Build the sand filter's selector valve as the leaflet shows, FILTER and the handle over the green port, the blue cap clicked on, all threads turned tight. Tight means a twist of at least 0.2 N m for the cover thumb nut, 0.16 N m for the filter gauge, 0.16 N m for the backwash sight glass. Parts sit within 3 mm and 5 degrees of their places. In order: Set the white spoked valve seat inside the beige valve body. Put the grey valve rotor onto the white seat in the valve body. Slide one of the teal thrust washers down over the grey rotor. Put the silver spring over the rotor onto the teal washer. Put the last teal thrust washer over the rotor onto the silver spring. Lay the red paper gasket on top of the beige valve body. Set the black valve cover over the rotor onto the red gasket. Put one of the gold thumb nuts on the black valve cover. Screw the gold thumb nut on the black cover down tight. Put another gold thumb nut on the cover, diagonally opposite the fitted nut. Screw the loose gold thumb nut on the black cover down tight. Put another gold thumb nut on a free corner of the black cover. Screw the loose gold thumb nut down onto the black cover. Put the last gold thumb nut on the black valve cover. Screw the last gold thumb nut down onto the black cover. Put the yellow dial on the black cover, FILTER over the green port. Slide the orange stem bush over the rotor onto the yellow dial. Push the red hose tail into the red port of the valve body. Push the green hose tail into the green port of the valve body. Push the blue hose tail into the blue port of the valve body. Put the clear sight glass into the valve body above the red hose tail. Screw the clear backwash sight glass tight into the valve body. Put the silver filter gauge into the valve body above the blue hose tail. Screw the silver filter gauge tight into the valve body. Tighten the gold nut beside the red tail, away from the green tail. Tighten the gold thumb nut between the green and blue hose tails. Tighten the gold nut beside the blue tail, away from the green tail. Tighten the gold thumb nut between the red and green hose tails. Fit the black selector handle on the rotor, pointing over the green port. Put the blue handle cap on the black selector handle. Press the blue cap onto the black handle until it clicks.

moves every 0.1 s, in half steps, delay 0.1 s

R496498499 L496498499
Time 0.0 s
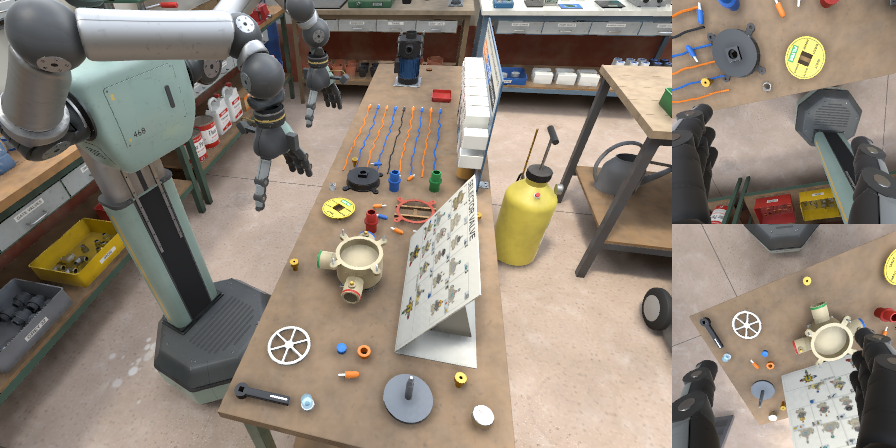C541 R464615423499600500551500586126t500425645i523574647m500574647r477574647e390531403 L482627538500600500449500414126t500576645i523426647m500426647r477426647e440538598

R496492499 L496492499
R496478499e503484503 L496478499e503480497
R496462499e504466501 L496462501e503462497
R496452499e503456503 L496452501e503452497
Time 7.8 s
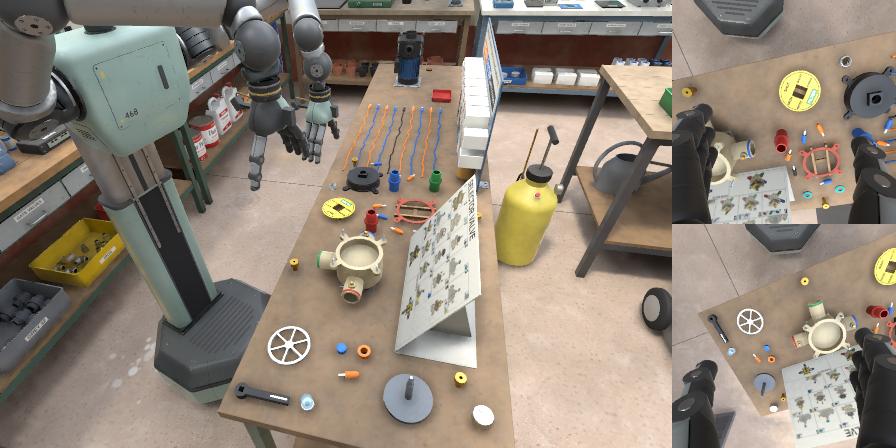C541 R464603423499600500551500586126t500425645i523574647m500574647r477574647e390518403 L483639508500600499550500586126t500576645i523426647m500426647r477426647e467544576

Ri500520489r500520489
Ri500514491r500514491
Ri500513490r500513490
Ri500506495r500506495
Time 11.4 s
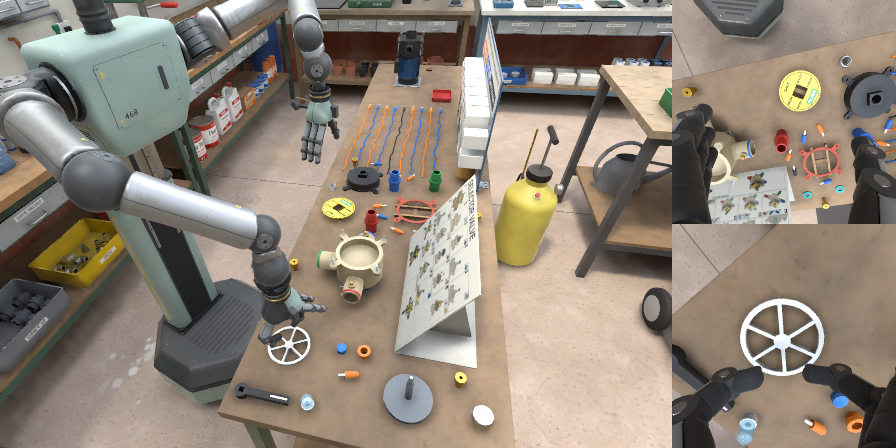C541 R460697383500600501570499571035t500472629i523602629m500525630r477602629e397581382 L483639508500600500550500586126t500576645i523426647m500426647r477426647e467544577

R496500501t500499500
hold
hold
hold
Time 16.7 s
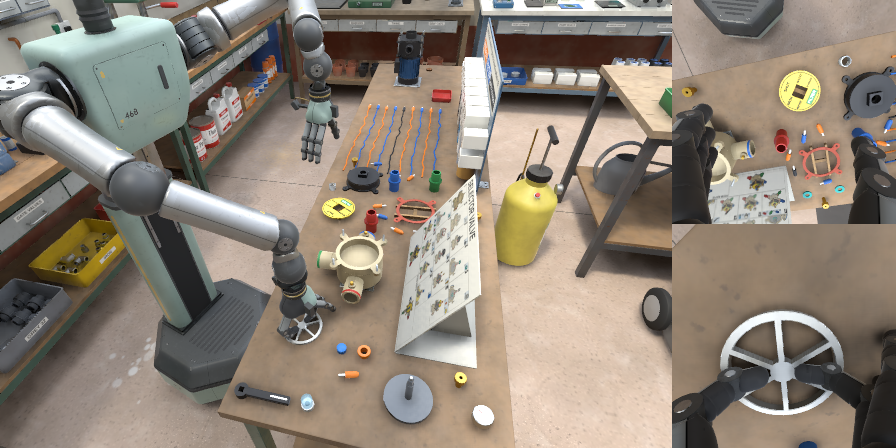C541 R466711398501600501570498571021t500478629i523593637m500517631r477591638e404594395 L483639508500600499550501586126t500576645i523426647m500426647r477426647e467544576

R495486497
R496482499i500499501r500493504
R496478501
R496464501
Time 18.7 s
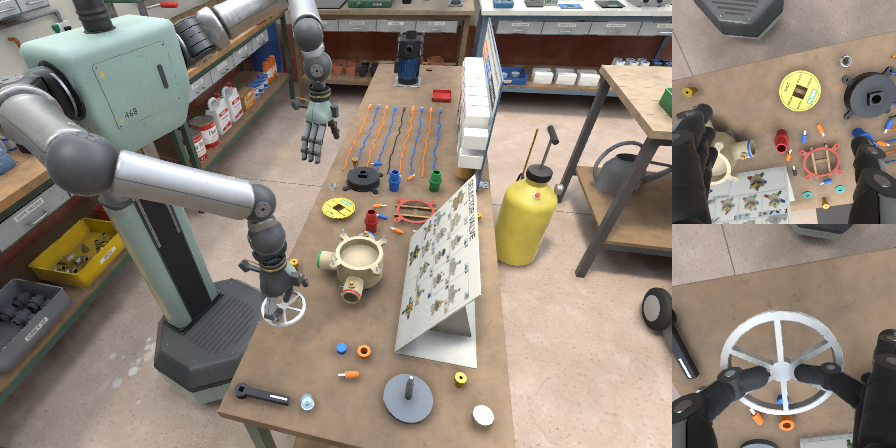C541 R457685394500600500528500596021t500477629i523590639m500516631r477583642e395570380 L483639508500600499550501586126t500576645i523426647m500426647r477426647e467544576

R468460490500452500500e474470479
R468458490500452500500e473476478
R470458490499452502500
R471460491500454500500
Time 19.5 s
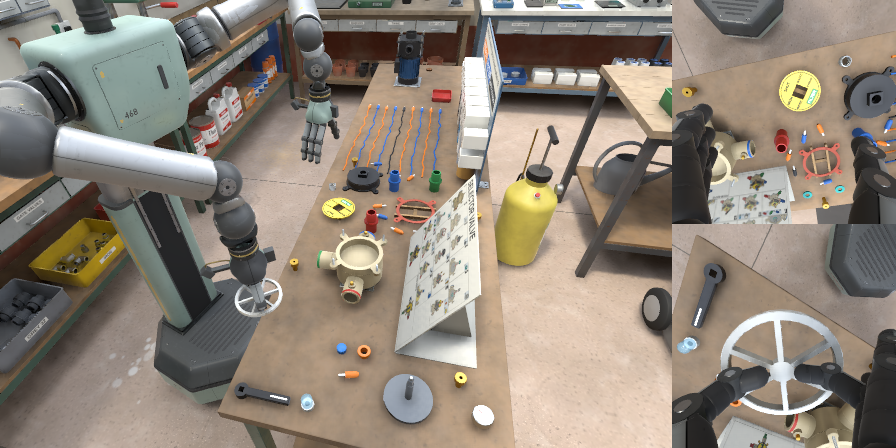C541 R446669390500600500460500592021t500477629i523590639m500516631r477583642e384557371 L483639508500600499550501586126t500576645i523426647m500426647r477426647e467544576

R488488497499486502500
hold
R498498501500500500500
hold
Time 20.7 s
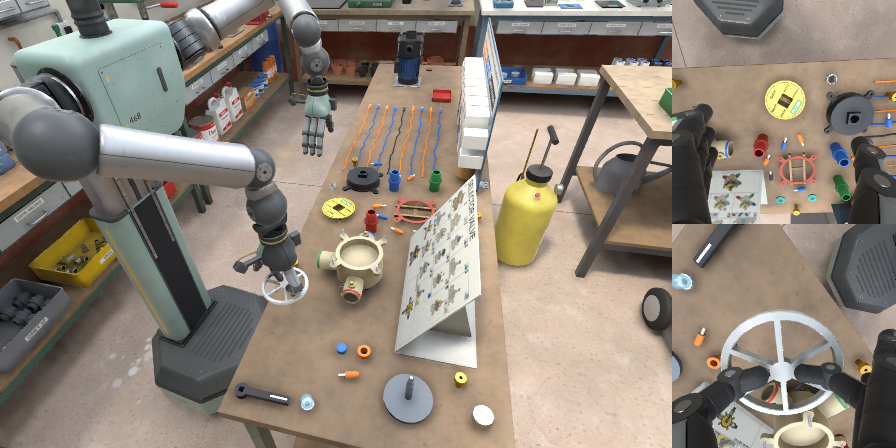C541 R464666396500600501435499576021t500477629i523590639m500516631r477583642e403556366 L481639520500600500534500594126t500576645i523426647m500426647r477426647e454544583

B517475565
B515478557
B512483546
B508488531
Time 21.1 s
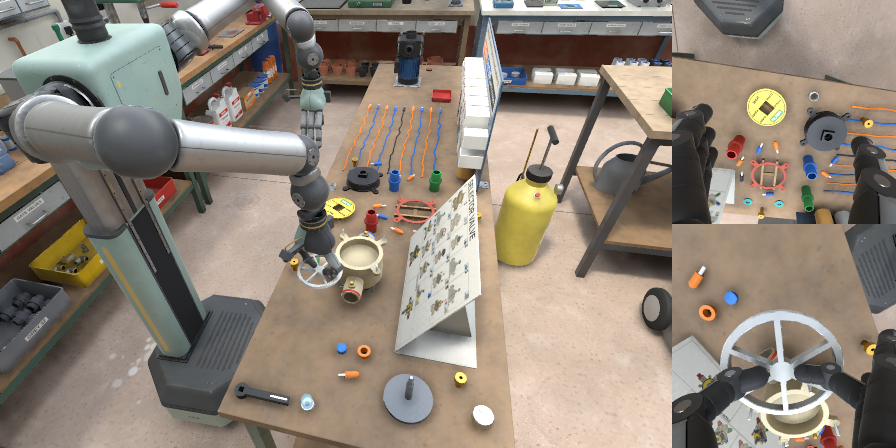C541 R483666406500600501422499563021t500477629i523590639m500516631r477583642e429556366 L476639532500600500516500599126t500576645i523426647m500426647r477426647e437544590

B504494515
B501496509
B501491519
B502483536
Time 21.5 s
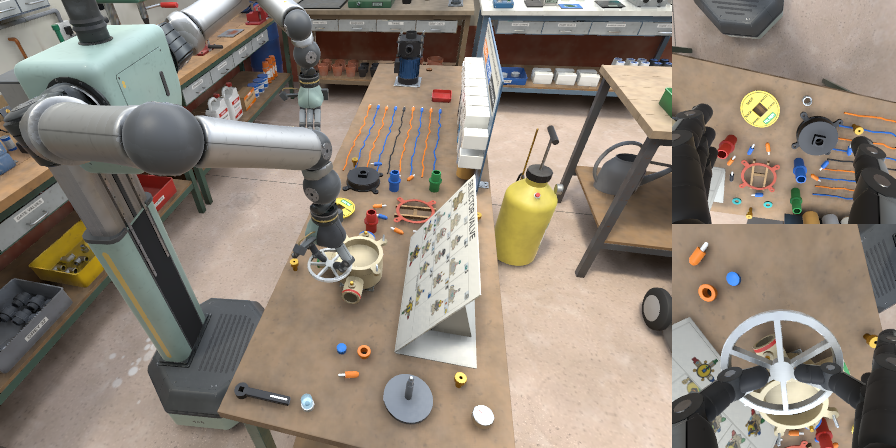C541 R487666410500600500419499558021t500477629i523590639m500516631r477583642e437555367 L474639535500600499511500599126t500576645i523426647m500426647r477426647e432544591

B504475551
L500498494502500501500 B506470561
B507467568
B507467569
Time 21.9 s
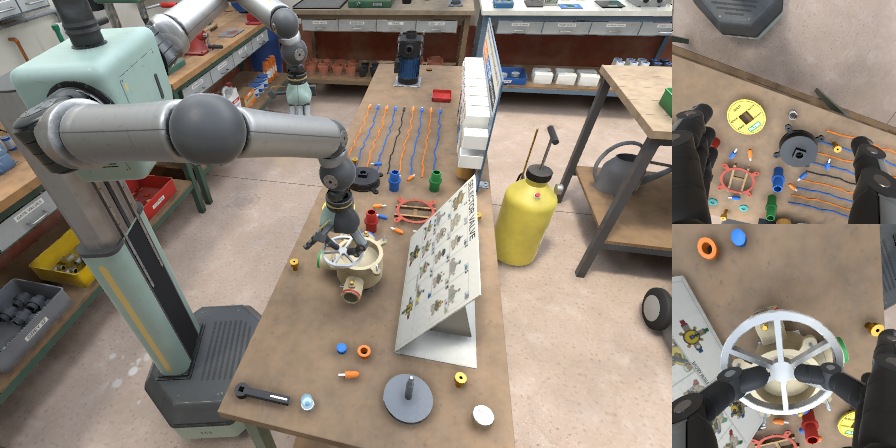C541 R496666421500600500411500545021t500477629i523590639m500516631r477583642e452556370 L463639543500600500494500600126t500576645i523426647m500426647r477426647e415544591

B506468567
B505471560
B504477548
B503484534
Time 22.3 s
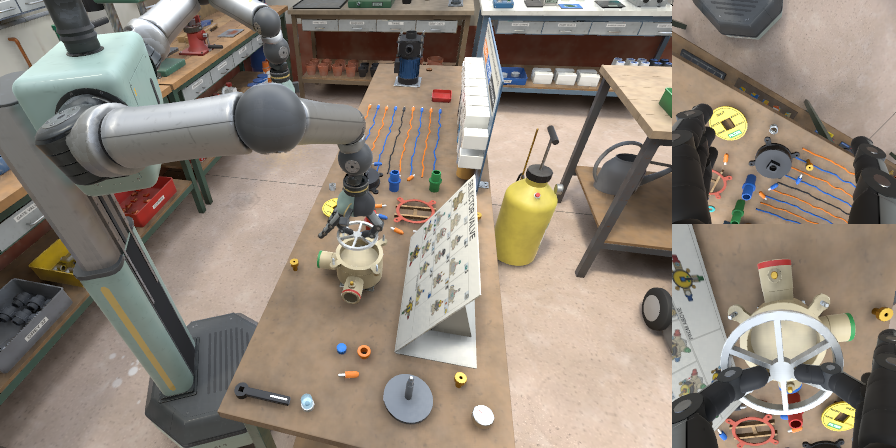C541 R505666436500600500404499527021t500477629i523590639m500516631r477583642e472556378 L450639549500600500476500597126t500576645i523426647m500426647r477426647e392544587

B501492518
hold
hold
hold
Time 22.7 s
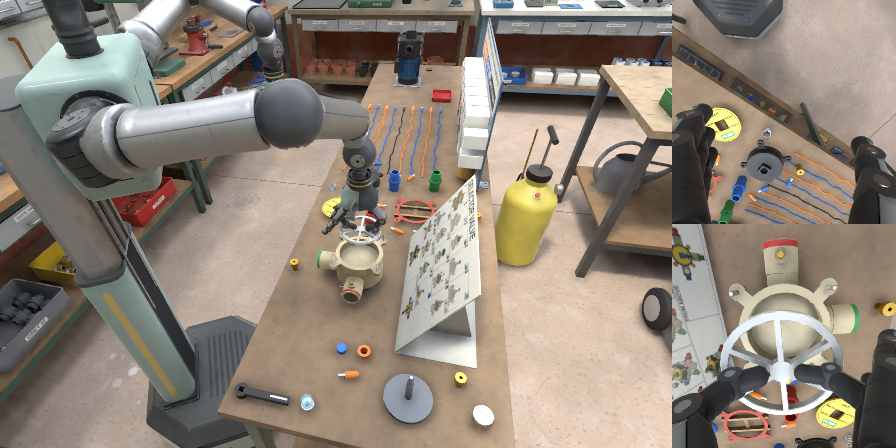C541 R507666440499600500403499522021t500477629i523590639m500516631r477583642e478556381 L446639550500600500471500596126t500576645i523426647m500426647r477426647e385544584

hold
hold
R499502496
R496518493
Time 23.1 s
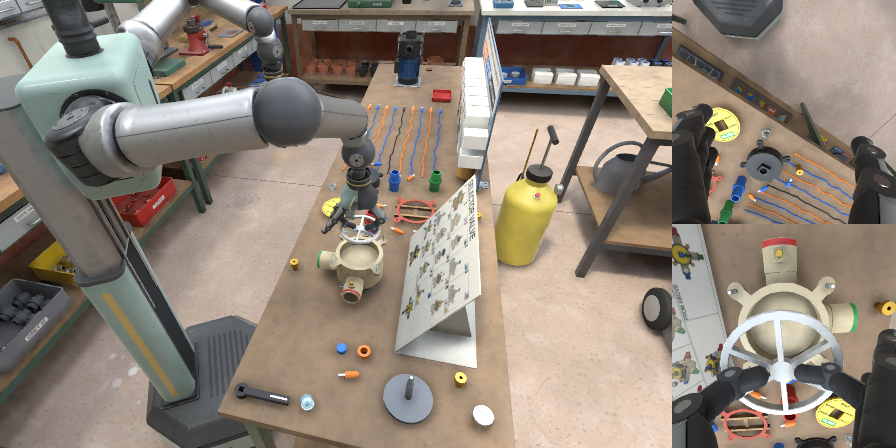C541 R507666440500600500403500522021t500477629i523590639m500516631r477583642e478556381 L446639550500600500471500596126t500576645i523426647m500426647r477426647e385544585

R494534490
R496544491500502500500
R497546495
R497540497
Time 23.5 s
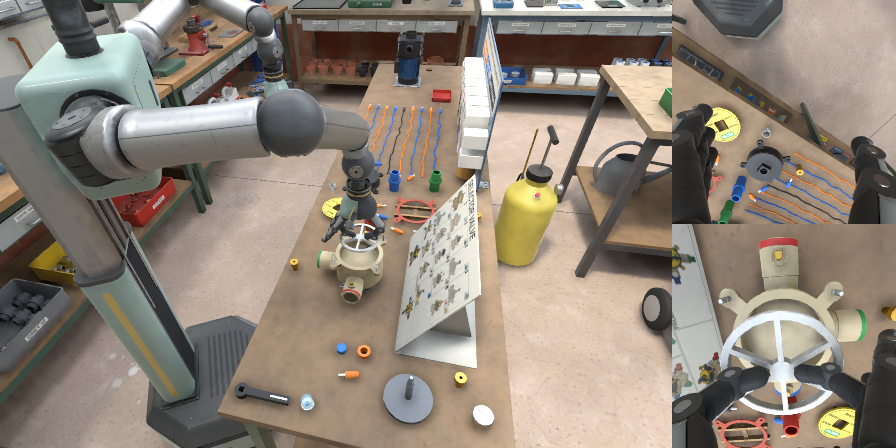C541 R506674439499600500403499523021t500477629i523590639m500516631r477583642e479560381 L446639550500600500471500596126t500576645i523426647m500426647r477426647e385544585

R499530498
R499516498
hold
hold
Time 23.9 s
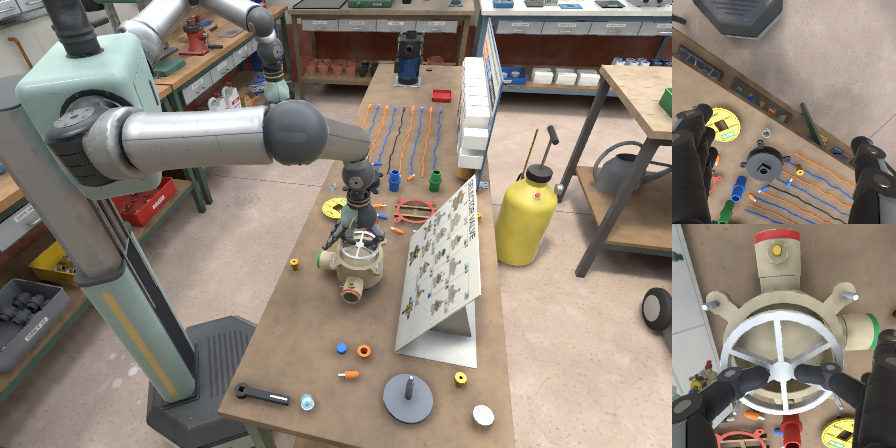C541 R506680439500600500403500523021t500477629i523590639m500516631r477583642e479564383 L446639550500600500471500596126t500576645i523426647m500426647r477426647e385544585

R496514499500502500500
R496530499499502502500
R496526499499502502500
R498512499
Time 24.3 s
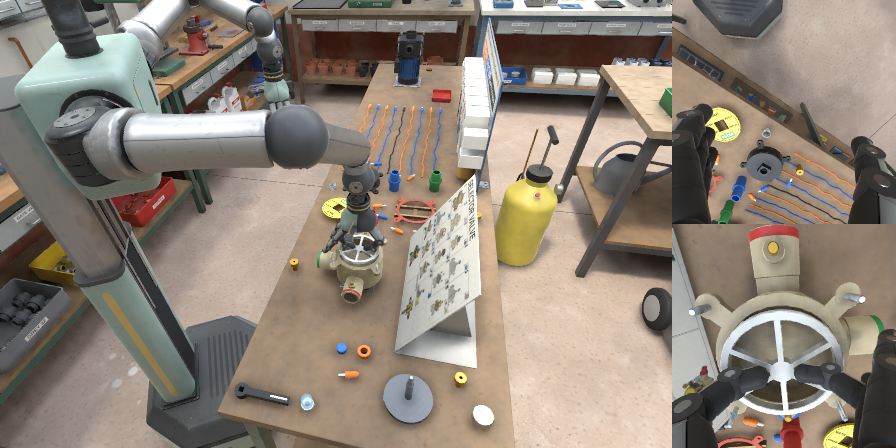C541 R506684439499600500403499524021t500477629i523590639m500516631r477583642e480566383 L446639550500600500471500596126t500576645i523426647m500426647r477426647e385544585

R498506499
R496504499
R499504498
R499506498
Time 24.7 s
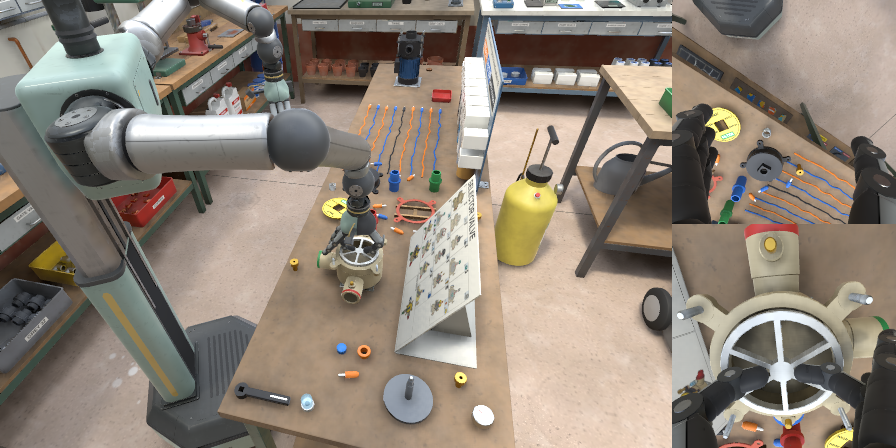C541 R505685439499600500403499525021t500477629i523590639m500516631r477583642e480568384 L446639550500600500471500596126t500576645i523426647m500426647r477426647e385544585

hold
R498500499
hold
hold
R499510498t500505498m500493497r500499501
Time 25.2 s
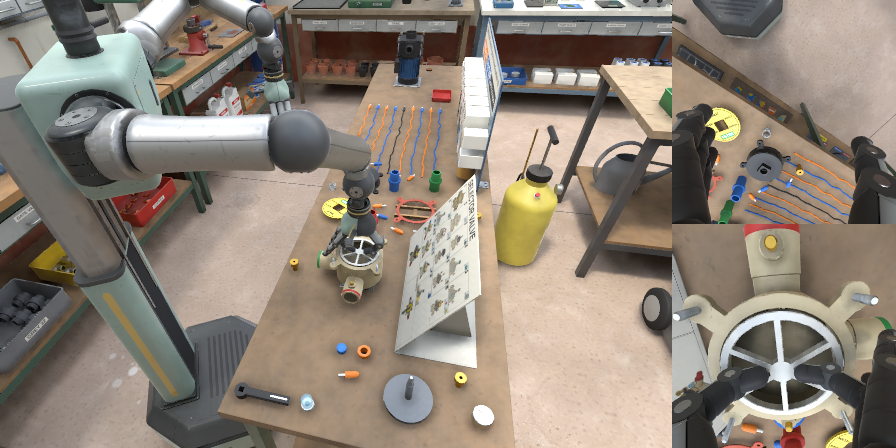C541 R506686439499600500403499525021t500477629i523590639m500516631r477583642e480569384 L446639550500600500471500596126t500576645i523426647m500426647r477426647e385544585

R499522498t500506497m500491496r500497501
R499524498t500507497i500499500r500496502e502526507
R500514500t500505498m500493497r500497501e501526502
R497508497t500502499m500498499r500501500
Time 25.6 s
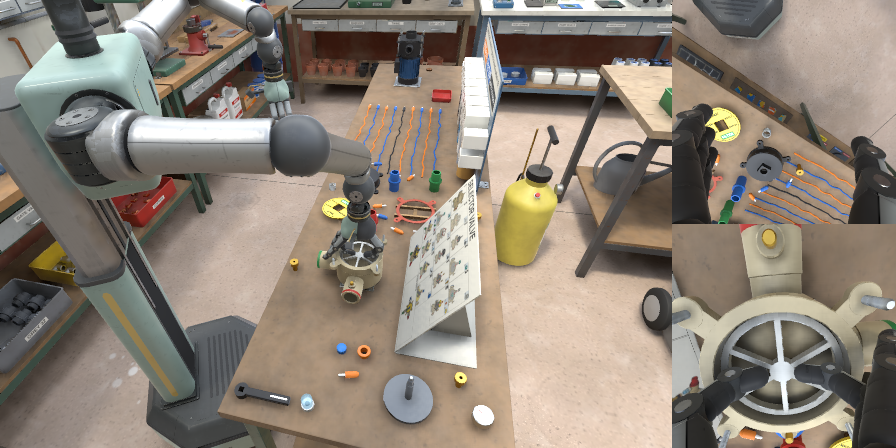C541 R506690439499600500403499524021t500478629i523590640m500516631r477581644e480572385 L446639550500600500471500596126t500576645i523426647m500426647r477426647e385543585

Rt500499500i500503498m500500499r500503499
R499498498i500502499m500501500
Rt500498500
Rt500498500i500504497m500502500
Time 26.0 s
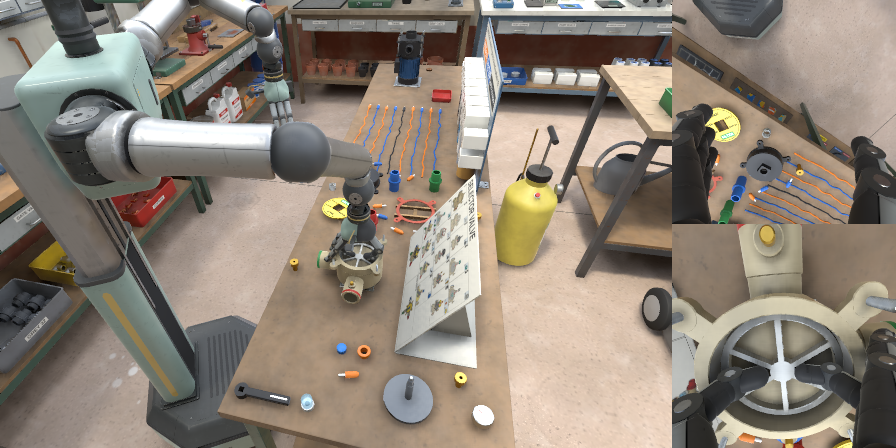C541 R505691439499600500403499525022t500477629i523586642m500517631r477583643e480573384 L446639550500600500471500596126t500576645i523426647m500426647r477426647e385543585

Rt500495500m500504500
Rt500494500i500503498m500505500
Rt500494500
Rt500494500m500502500
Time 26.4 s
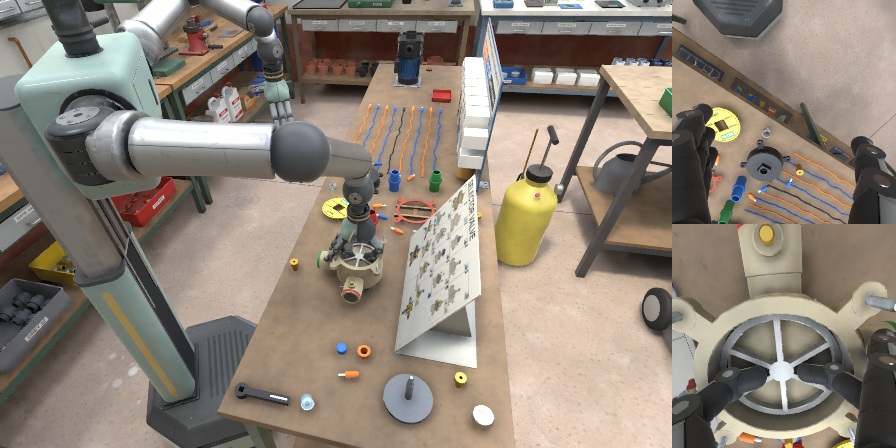C541 R505691439499600500403499525027t500475629i523587642m500520631r477583643e480573384 L446639550500600500471500596126t500576645i523426647m500426647r477426647e385543585

R501500498m500503501
Rt500494501m500503501
Rm500504501
Rt500493502
Rm500505501
Rt500493502
Rt500492502m500506502
hold
Rm500507502
Rt500492502
Rm500508502
R502496499t500491502
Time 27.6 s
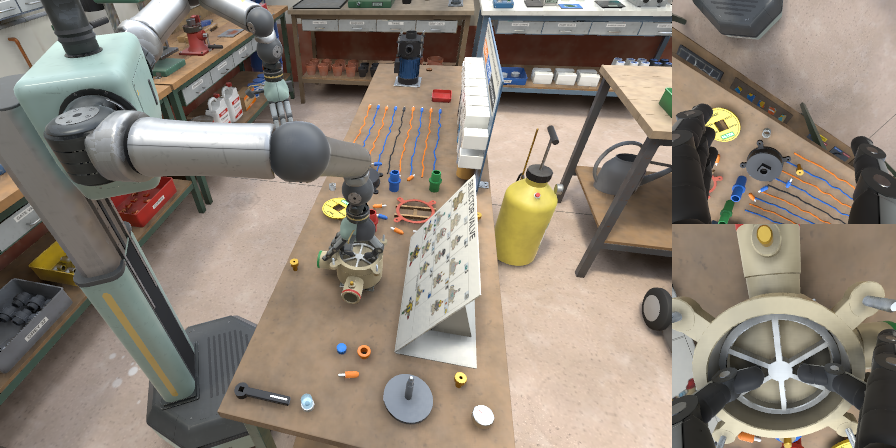C541 R505691439499600500403499525028t500473629i523590640m500519630r477583643e480573384 L446639550500600500471500596126t500576645i523426647m500426647r477426647e385543585

R503482497m500509502
R501466496
R501448498m500504501
R499436498t500501500i500503498m500498499r500504497
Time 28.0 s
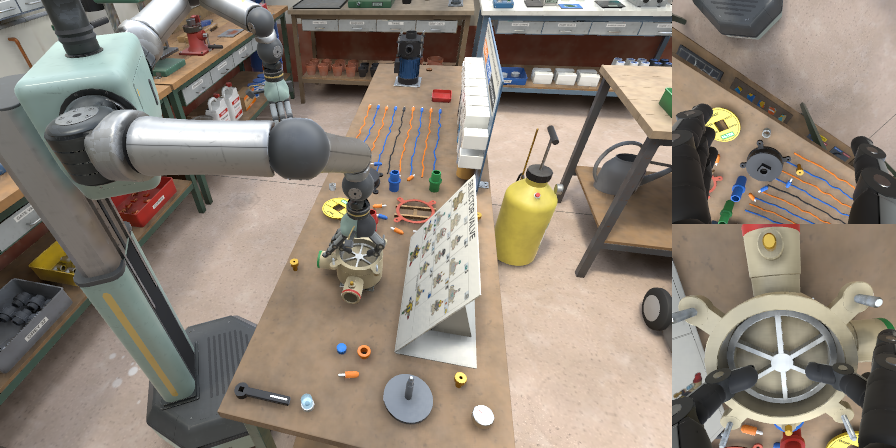C541 R505686438499600500403499525042t500467630i523590640m500527632r477583643e480571383 L446639550500600500471500596126t500576645i523426647m500426647r477426647e385543585

R496432499t500507499i500506496m500496499r500512493
R496436499t500509499i500509493r500513491
R499460498r500513491
R499486498i500507494r500506495
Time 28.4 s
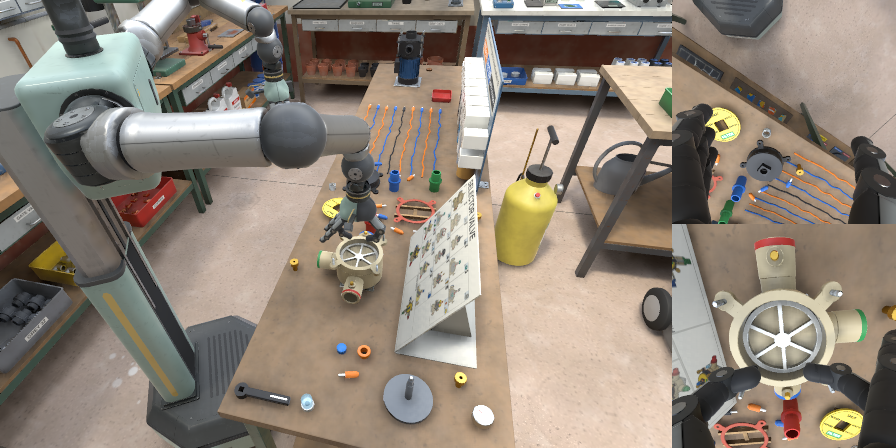C541 R506673439499600500403499525034t500472630i523595636m500524631r477595636e479564380 L446639550500600500471500596126t500576645i523426647m500426647r477426647e385543585

Ri500507494r500509493
Ri500504497
Ri500504496r500504497
Ri500503497r500502498
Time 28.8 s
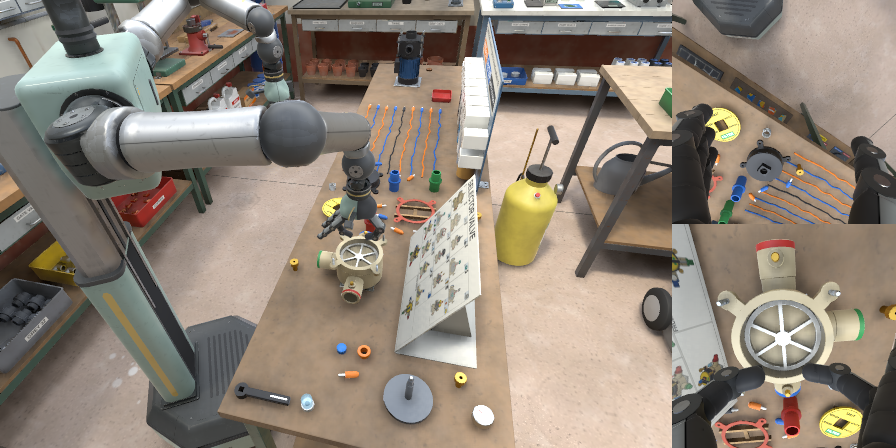C541 R506672439499600500403499525031t500475629i523600631m500523631r477601630e479563380 L446639550500600500471500596126t500576645i523426647m500426647r477426647e385543585

R496498499t500501500r500501499
R496500499
hold
hold
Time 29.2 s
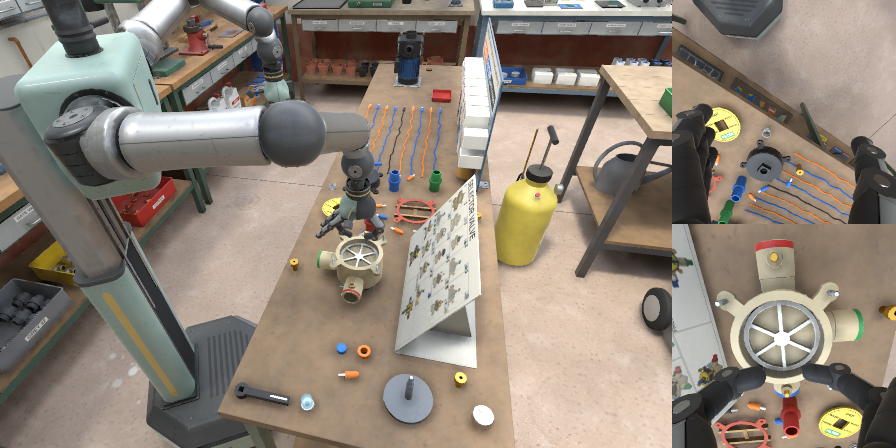C541 R505672439499600500403499525031t500475629i523602629m500523631r477602629e479563380 L446639550500600500471500596126t500576645i523426647m500426647r477426647e385543585

R498498499
hold
Rt500498502m500501502
Rt500488511m500512510
Rt500471517m500531517
Rt500459514m500539514
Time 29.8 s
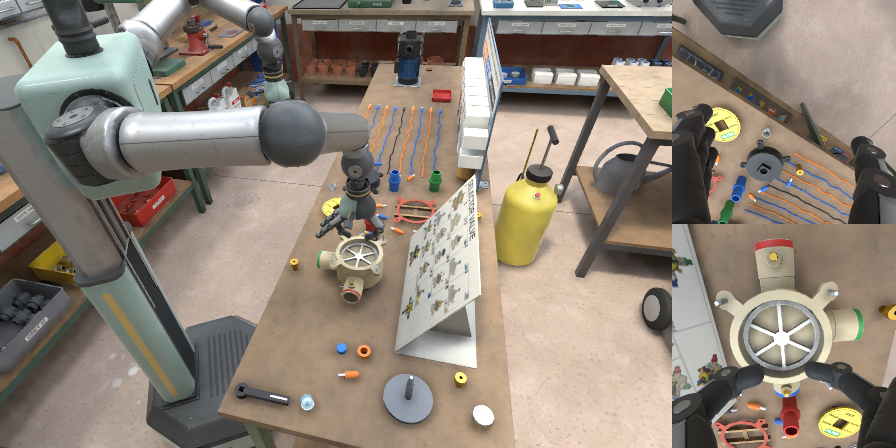C541 R505672439499600500403499525042t500470635i523603629m500529637r477603629e479563380 L446639550500600500471500596126t500576645i523426647m500426647r477426647e385543585

Rt500462507m500535506
Rt500474501m500524500
Rt500484498m500513498
Rt500493498m500506499
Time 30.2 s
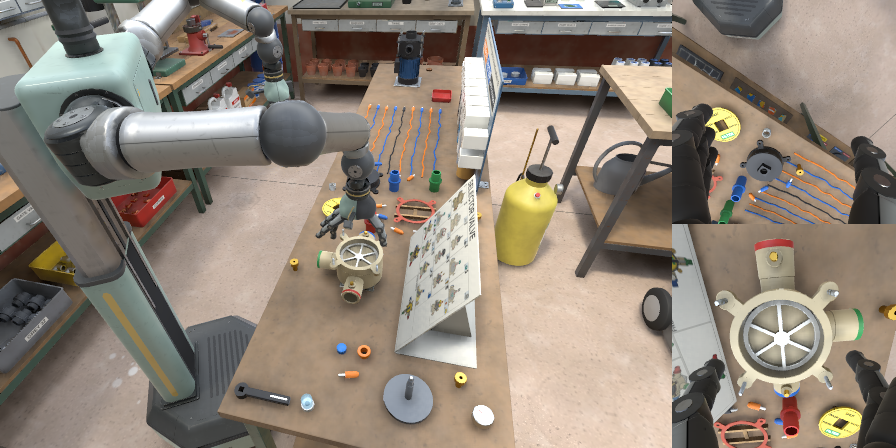C541 R505672439499600500403499525124t500429646i523603629m500571647r477603629e479563380 L446639550500600500471500596126t500576645i523426647m500426647r477426647e385543585

hold
R502496486t500503500m500497500
R507492467500502500500t500506500m500493500
R513486450500506500500t500509500m500490500e492488467
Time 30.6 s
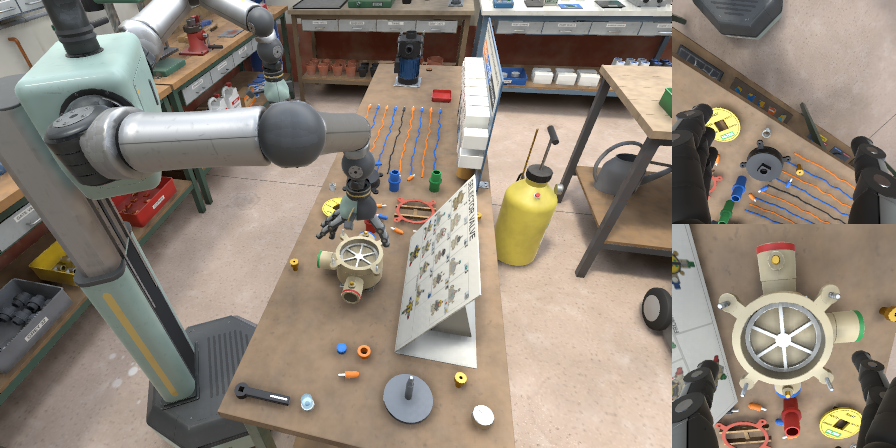C541 R506672437499600500403499525126t500427645i523603629m500572647r477603629e479563379 L446639550500600500471500596126t500576645i523426647m500426647r477426647e385543585

R516484438500506500500t500511500m500489500e489484462
R519482435500506500500t500509499m500489499
R518482430500506500500t500508499m500489499
R521482429500508500500t500506500m500489500
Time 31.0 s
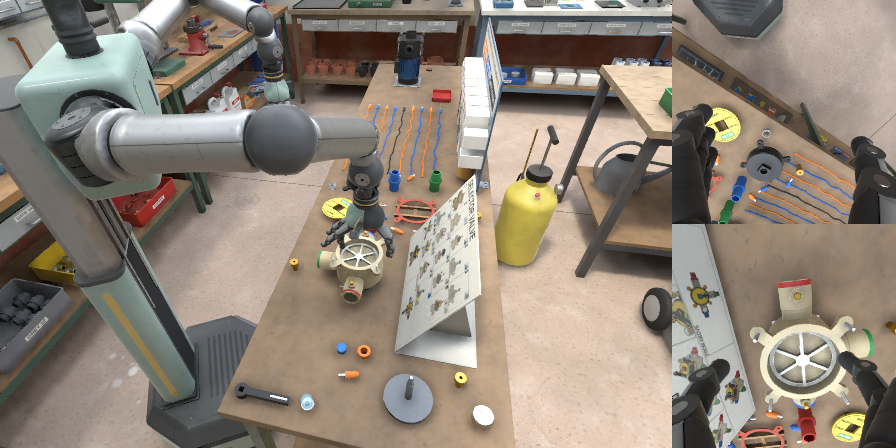C541 R510669424499600500404499529102t500438645i523603629m500558647r477603629e476560370 L446639550500600500471500596126t500576645i523426647m500426647r477426647e385544585

R521482427500508500500t500506500m500489500
R522482425500506500500t500506500m500489501
R520486424498506499500t500508499m500488500
R519488426498508499500t500509500m500488500
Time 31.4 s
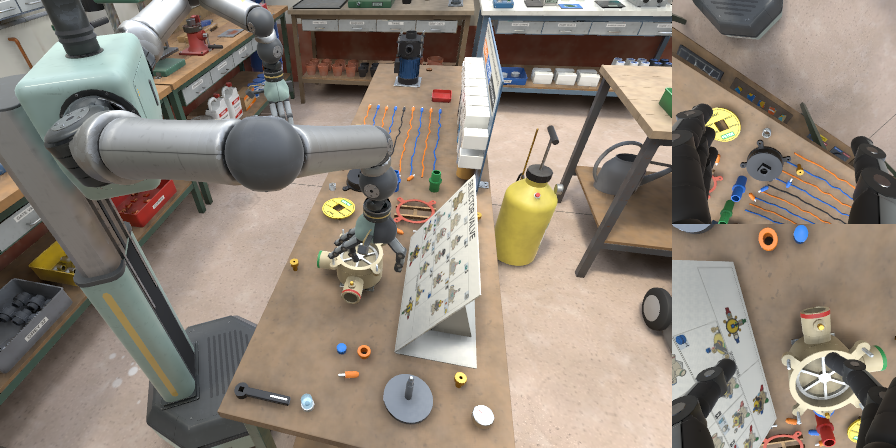C541 R515665408498600500406498534084t500444645i523603629m500546647r477603629e472559359 L446639550500600500471500596126t500576645i523426647m500426647r477426647e385544585

R519490426501508498500t500509500m500488500
R518494424501506498500t500509500m500489500e482512464
R518498422500506500500t500509500m500489500e483512469
R517504426500508500500t500509500m500495500e489514479
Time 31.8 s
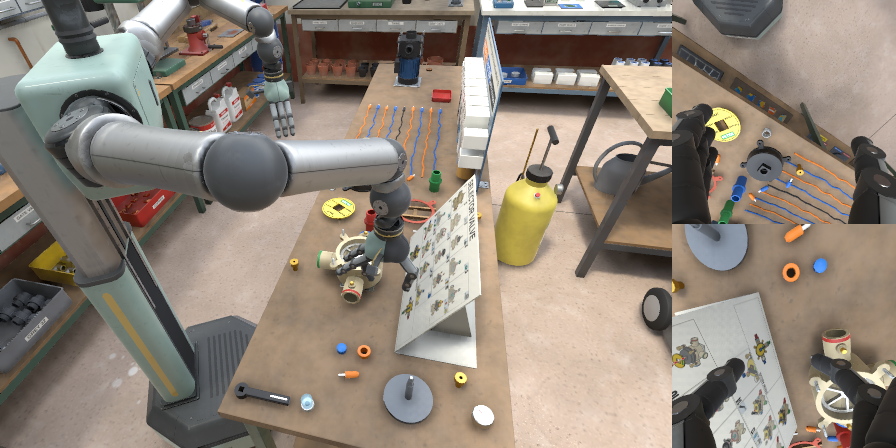C541 R520664392499600500408499539061t500454645i523603629m500532647r477603629e468559350 L446639550500600500471500596126t500576645i523426647m500426647r477426647e385544585

R515508425498508499500t500509500m500495500e489508480
R513514425498508499500t500510500e490518481
R515514425500506500500t500511500e490526481
R513516425500506500500t500501500m500498500
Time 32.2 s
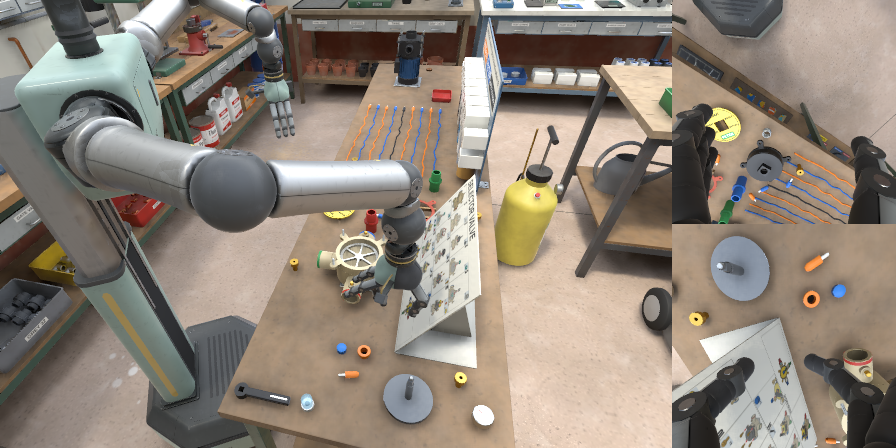C541 R523666375499600500410499544046t500463645i523603629m500527647r477603629e465562344 L446639550500600500471500596126t500576645i523426647m500426647r477426647e385544585

R512518429499508498500t500511497i500497502m500482494r500497502
R512520431499508498500t500502500i500501500m500500499r500501500
R511520433500506500500t500505500m500503501
R511518441500506500500t500502501i500502499r500502499
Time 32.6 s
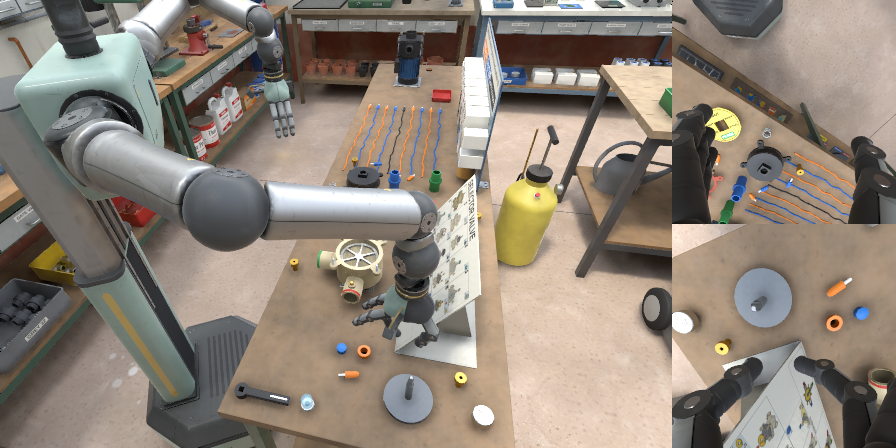C541 R527671360499600500413499549031t500470644i523602630m500519644r477601630e462566341 L446639550500600500471500596126t500576645i523426647m500426647r477426647e385544585

R509518451e504522501
R506518460499504498500e501522502
R504518468e505518503
R503520480500502500500
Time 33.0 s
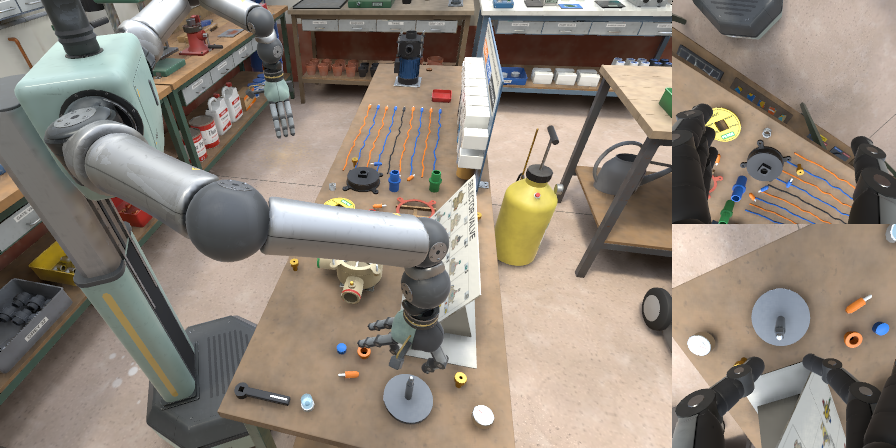C541 R529675349499600500414500552036t500472645i523603629m500526647r477603629e462570340 L446639550500600500471500596126t500576645i523426647m500426647r477426647e385544585

R498522491
R499516498
R498506499
hold
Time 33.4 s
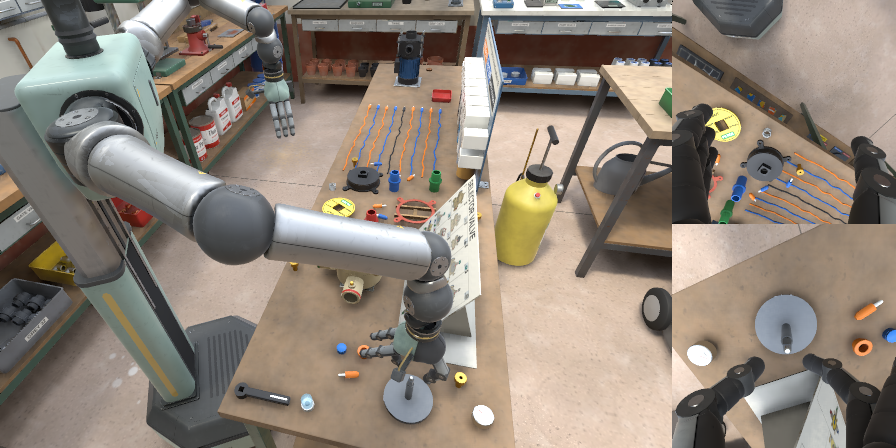C541 R529680347499600500415499552036t500472645i523603629m500526647r477603629e463573341 L446639550500600500471500596126t500576645i523426647m500426647r477426647e385544585

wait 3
R498496501
R499496504
hold
hold
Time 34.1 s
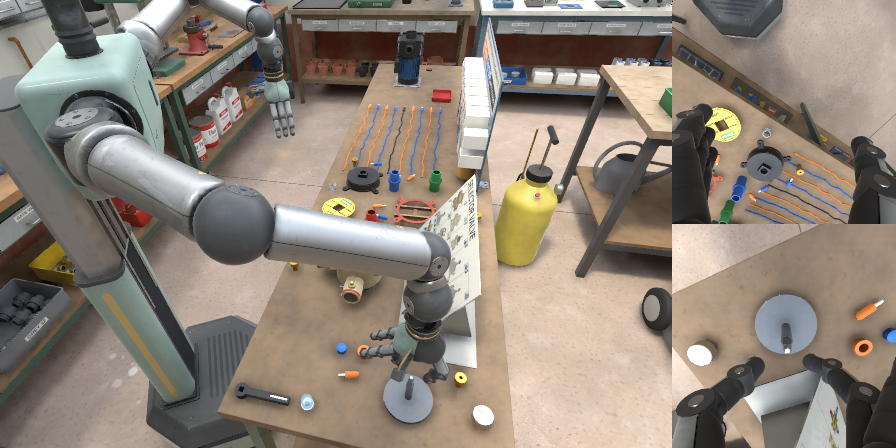C541 R529679347499600500415499552036t500472645i523603629m500526647r477603629e463573342 L446639550500600500471500596126t500576645i523426647m500426647r477426647e385544585

hold
R492508500500508500500
R486520498500516500500
R488532499
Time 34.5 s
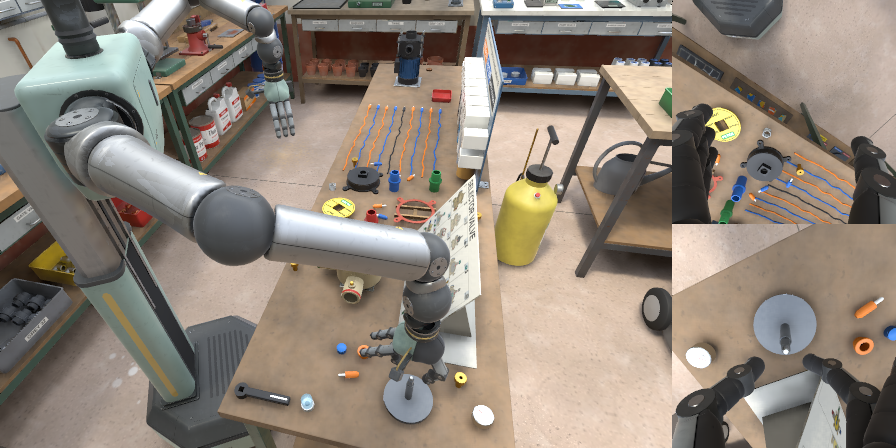C541 R529681348499600500417499556036t500472645i523603629m500526647r477603629e463573342 L446639550500600500471500596126t500576645i523426647m500426647r477426647e385544585

R496540499501504498500
R498544501
R498542501
R499530502
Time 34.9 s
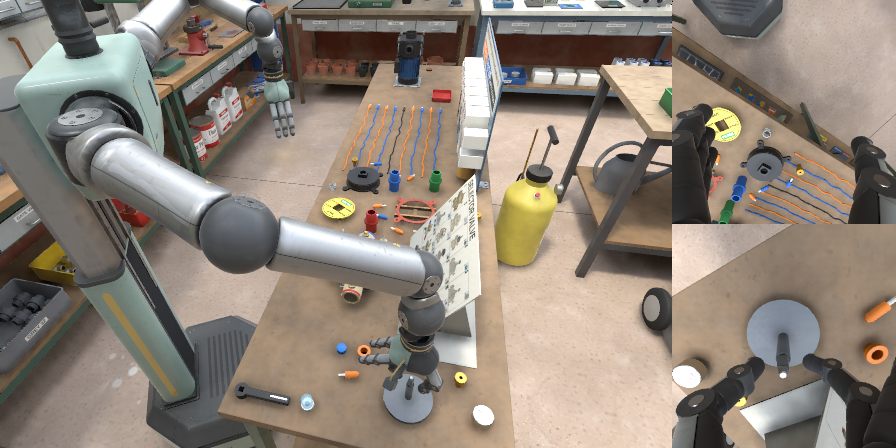C541 R528690347499600500419499559036t500472645i523603629m500526647r477603629e464578342 L446639550500600500471500596126t500576645i523426647m500426647r477426647e385544585

R498516501
hold
hold
Rt500502500m500497500
R498498499t500506500m500494500
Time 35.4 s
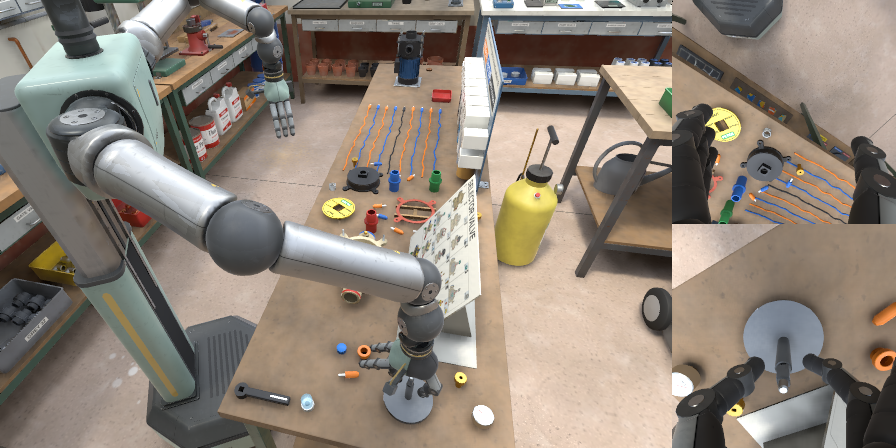C541 R528694347499600500419500558036t500472645i523603629m500526647r477603629e464581344 L446639550500600500471500596126t500576645i523426647m500426647r477426647e385544585

R498500499t500509500m500490500
Rt500511500m500489500
Rt500511500m500494500
Rt500505500m500494500
